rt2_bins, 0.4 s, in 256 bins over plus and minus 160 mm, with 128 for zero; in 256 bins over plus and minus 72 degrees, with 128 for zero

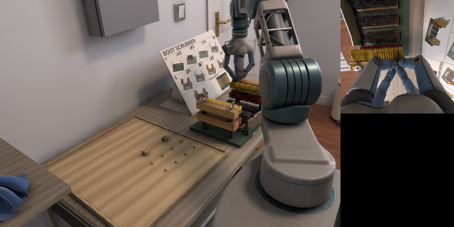R 449 -527 149, 0 0 -100, 62 -79 0, 4, tips 0 -13 155, 18 0 157, 0 11 155, -18 0 157. Base. Camera -45 499 584, 58 -67 -47, -78 -62 -8

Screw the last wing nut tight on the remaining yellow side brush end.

0 128 128 128 128 128 124 221 128 117 134 141 128 136 128 145 136 115 128 135 128 128 128
